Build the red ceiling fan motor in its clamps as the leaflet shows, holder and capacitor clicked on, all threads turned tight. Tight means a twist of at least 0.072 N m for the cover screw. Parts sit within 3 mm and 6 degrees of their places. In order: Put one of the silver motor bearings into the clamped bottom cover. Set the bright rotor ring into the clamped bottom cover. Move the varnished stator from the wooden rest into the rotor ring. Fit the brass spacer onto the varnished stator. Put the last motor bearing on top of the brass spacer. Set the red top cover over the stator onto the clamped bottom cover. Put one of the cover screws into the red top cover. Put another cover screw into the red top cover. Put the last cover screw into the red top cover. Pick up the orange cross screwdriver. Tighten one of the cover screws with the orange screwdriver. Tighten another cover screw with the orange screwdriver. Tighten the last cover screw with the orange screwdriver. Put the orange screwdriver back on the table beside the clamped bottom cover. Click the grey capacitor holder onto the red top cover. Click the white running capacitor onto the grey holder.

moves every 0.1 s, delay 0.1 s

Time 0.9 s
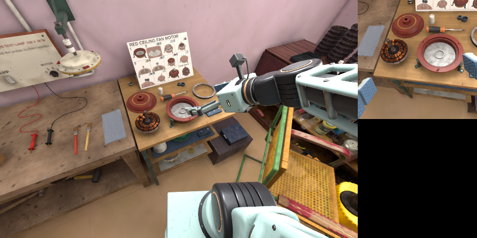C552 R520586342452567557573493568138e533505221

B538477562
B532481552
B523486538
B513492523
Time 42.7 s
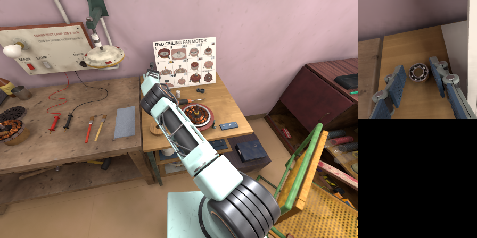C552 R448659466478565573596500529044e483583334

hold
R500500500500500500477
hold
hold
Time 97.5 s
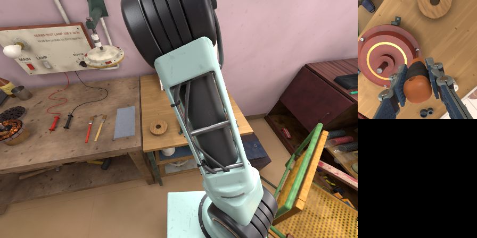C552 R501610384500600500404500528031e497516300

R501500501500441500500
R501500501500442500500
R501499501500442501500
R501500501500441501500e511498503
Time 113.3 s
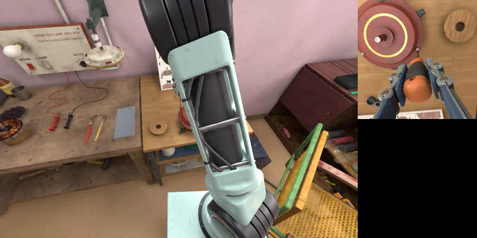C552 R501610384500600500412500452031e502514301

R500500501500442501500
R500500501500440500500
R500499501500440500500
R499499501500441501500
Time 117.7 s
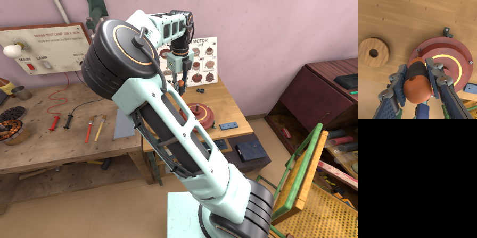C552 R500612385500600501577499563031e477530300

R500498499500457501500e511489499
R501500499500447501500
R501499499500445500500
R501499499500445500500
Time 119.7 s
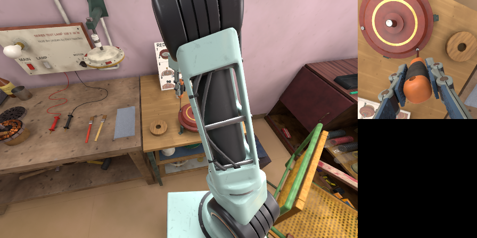C552 R501611385500600500433499425031e504513301

R500508500500504500500
R500506499500524499500
R499503498500545499500
R499503498500556500500e484506498
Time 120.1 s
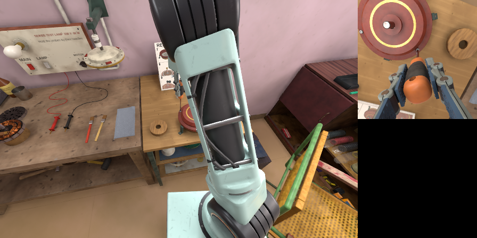C552 R501612385500600500424500436031e503514302

R499503499500558500500
R498503499499558500500
R498503500499558499500
R498503500500559500500e480510499
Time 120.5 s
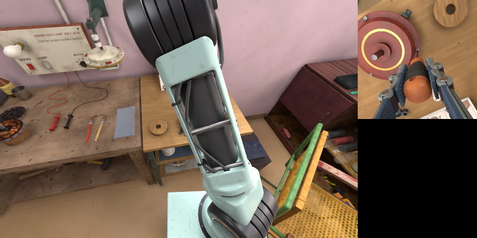C552 R501612384500600500401500513031e497516300

R498503499500559500500
R498503500500560500500
R500500501500490500500
hold
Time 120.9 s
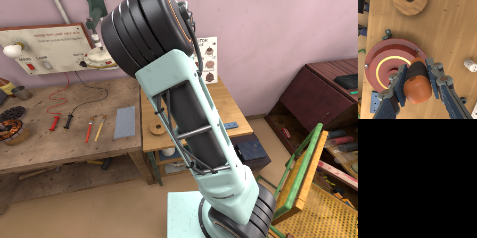C552 R501612384500600500446499584031e489520300

hold
hold
hold
R500494500e498500498
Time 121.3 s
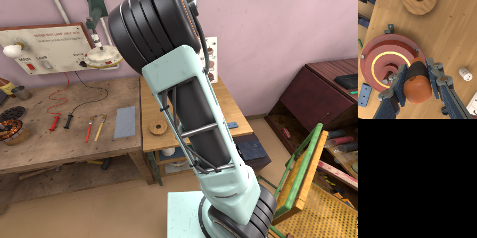C552 R501612384499600500424500565031e492518300

R501487500500496500500
R505479501501477500500
R511470501501456501500
R518478501500446501500
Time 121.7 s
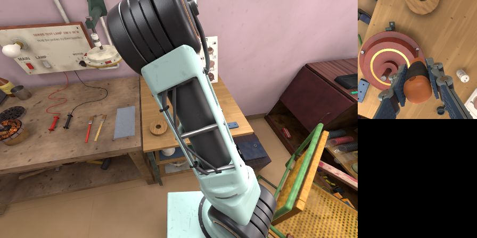C552 R502608384500600500415500553031e494517299

R521488505499445500500e521493504
R523491505499444500500e519496506
R524492504500444500500e520496505
R525494505500445501500e520496505
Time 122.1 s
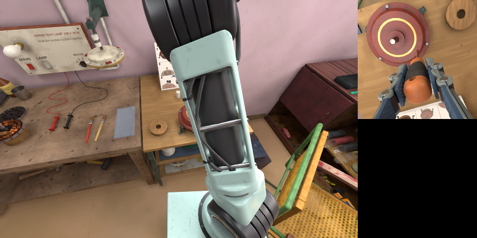C552 R510601386500600500403499474031e504513300

R525496506500444501500e520497506
R525498506500444500500e519498506
R525499506501445500500e518499506
R525499506501444500500e517500506
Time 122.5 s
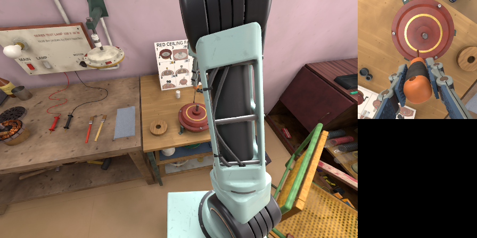C552 R521599388499600499454499411031e512512303

R524501506500444500500e517501506
R523503505500444500500e517501507
R523506505500445501500e516501507
R521510505500443501500e515502507
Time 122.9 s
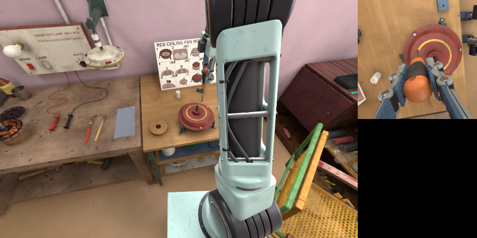C552 R532599391500600499534499406031e520512306

R517515504500446500500
R510519502501460500500
R504519501501476500500
R500511500500489500500
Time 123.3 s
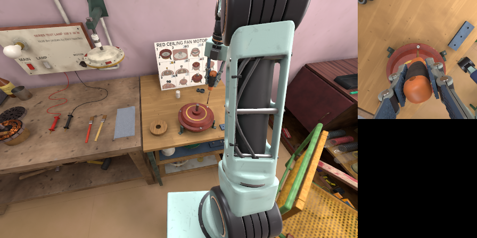C552 R539606392500600500589500455031e526513308

R499503500
hold
hold
hold
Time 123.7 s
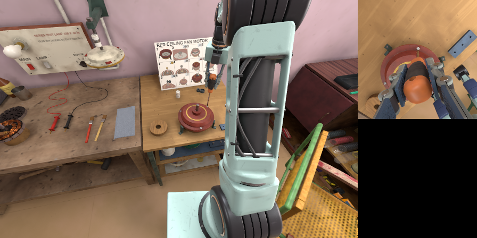C552 R539609393500600500593500464031e526514309

R501502501
R502505501
R502507501
R500508500500503500500
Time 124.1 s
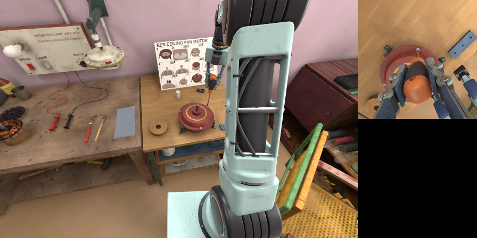C552 R540610393500600500593500464031e526514310

R500505499500524500500
R501504499500547500500
R501504500500559500500e486503502
R500504500500560499500
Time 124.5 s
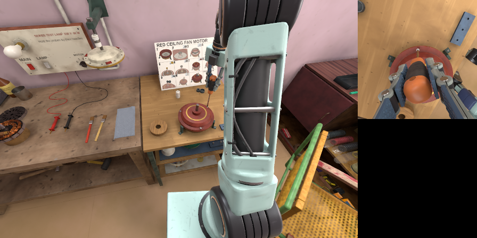C552 R540611393499600500567500426031e525515311

R500504499500560499500
R500504499500560499500
R500503499500561500500e485504502
R500503499500561499500
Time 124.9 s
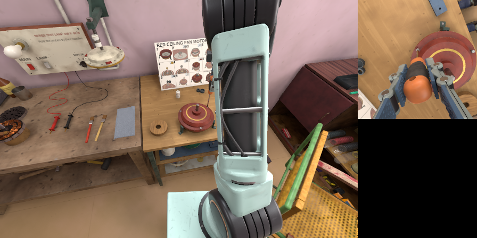C552 R540611393500600500485500401031e519516311

R499503499500561499500
R499503499500560499500
R499503499500561500500e483508503
R499503500500560500500
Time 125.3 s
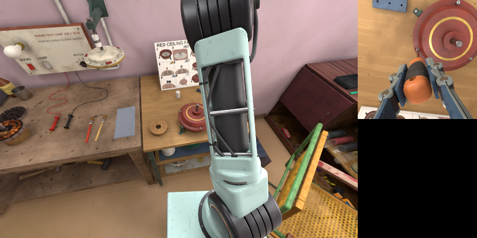C552 R540611392500600500413500451031e513517312

R498503500500560499500
R498503500500560499500e481509504
R498502500500561500500
R498502501500560500500
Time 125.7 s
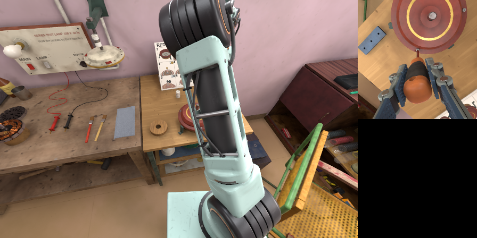C552 R540611392500600501407500536031e506521313

R498502501500561500500e481514506
R498502501500560499500
R498502501500560499500
R499502502500560499500e483516507
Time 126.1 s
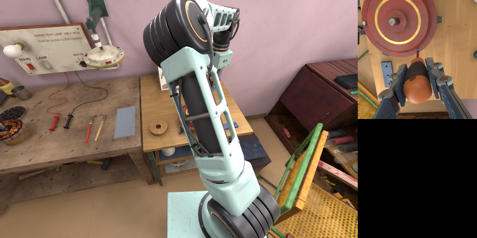C552 R539611392500600500470500595031e499526315

R499502502500561500500
R499501502500557500500
R499497501500535499500
R499492501500509499500e496503500
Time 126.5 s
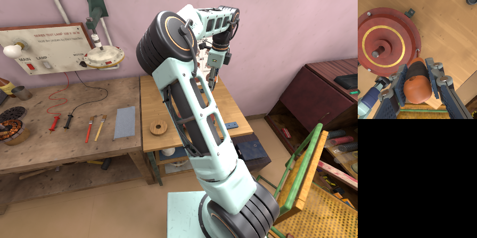C552 R539611392500600500550500586031e493532318

R500492500501478500500e503494496
R501497498500454501500e510487493
R501500498500443501500
R500500499500441501500
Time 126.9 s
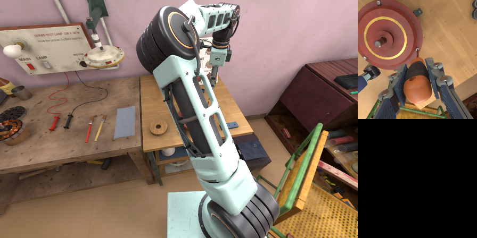C552 R539609392500600500512500599031e494530317

R501499499500440500500e515486494
R501499499500440500500
R501500499500441501500
R502500499500441501500e516489496
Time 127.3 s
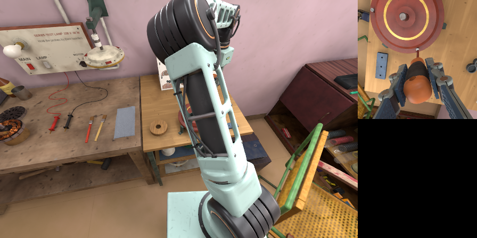C552 R539609392500600500430500571031e501524314

R502500500500441500500
R500500500500441500500
R501499501500441501500
R502499501500441501500e515494498
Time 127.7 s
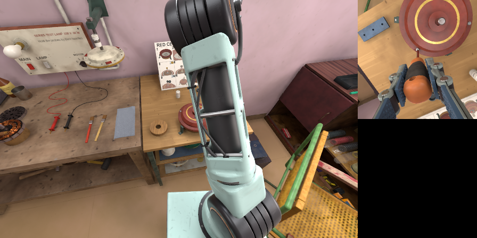C552 R540609392500600500400500491031e508519312

R501500501500441501500
R500500501500441500500
R501499501501441500500
R500500501500441501500e512496498
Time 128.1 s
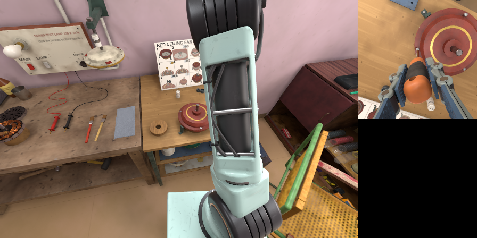C552 R540609392500600500444500417031e515517311

R499500501500441501500
R499500501500441500500
R500500501500441500500
R499500501500440501500e510499499
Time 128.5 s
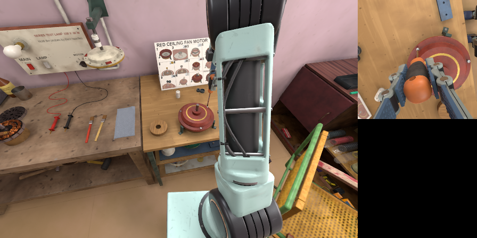C552 R540609392500600500529500404031e521515310

R499499501500441501500
R499500500500445501500
R500504500500465500500
R500509500500491500500
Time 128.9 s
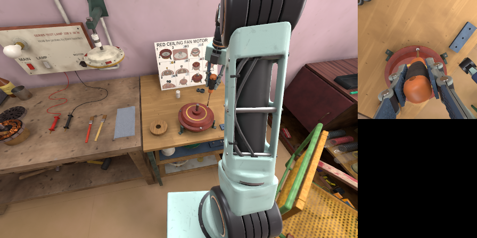C552 R540609393500600500590500455031e525514310

R499508500500523500500
R501503499500547500500
R501503499500557500500e486503502
R500503499500561500500
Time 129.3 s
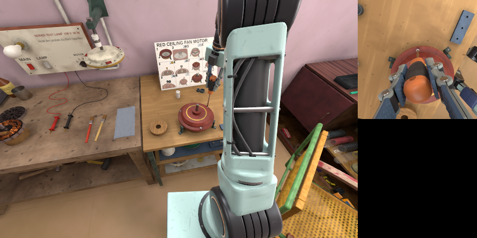C552 R540611393500600500564500424031e525515311

R499503499500561499500
R499503499500560499500
R500503499500560500500e485505503
R500503500500560500500
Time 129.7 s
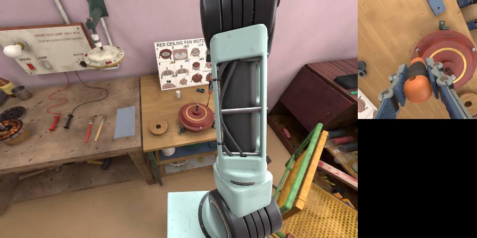C552 R540611392500600500481500402031e519516311

R499503499500560500500
R499503499500561499500
R499503500500561500500e482507503
R498503500500561500500
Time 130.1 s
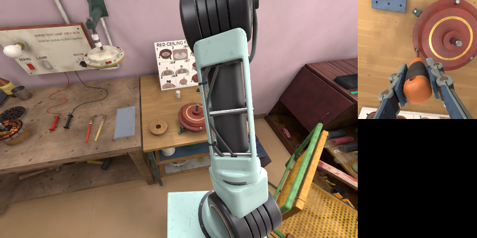C552 R540611392500600500412500453031e513517312

R498503500500560499500
R498503500500560499500e481510504
R498502501500560500500
R498502501500559500500
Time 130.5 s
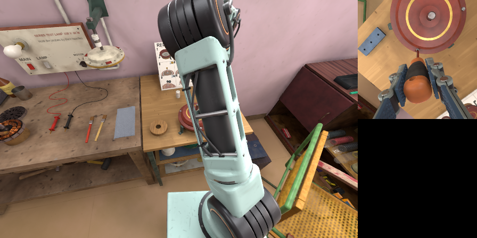C552 R540611392500600501404500528031e506521313

R498502501500560499500e481514506
R498502501500561499500
R498502501500561499500
R499502501500561500500e483517507
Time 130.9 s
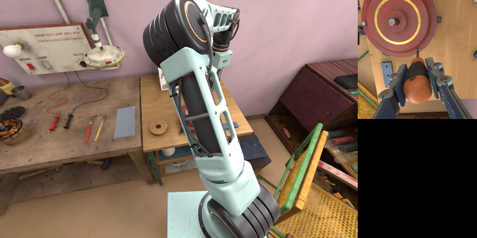C552 R539611392500600500471500596031e499526315

R499502502500560500500
R499502502500556499500
R499502501500536499500
R499502501
